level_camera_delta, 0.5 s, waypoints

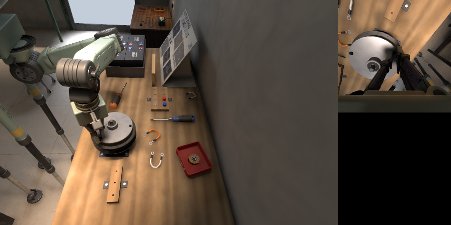R -202 517 368, 0 100 -1, -85 0 -52, 8. Camera 636, 5 73 68, 100 -7 0

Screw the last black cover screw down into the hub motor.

R507500499500637499498
